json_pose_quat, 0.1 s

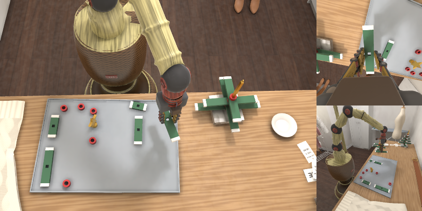R 566 258 156, 1 -1 -100, 30 -95 1, 31. Base. Camera 954 174 1080, -43 5 -90, 3 100 4
{"arm": {"position": [0.566, 0.258, 0.156], "rotation": [0.004, 0.988, 0.153, 0.004], "gripper": 0.031}, "base": [0.000, 0.000, 0.000]}

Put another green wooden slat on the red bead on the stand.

{"arm": {"position": [0.556, 0.281, 0.182], "rotation": [0.000, 0.971, 0.238, 0.002], "gripper": 0.000}}
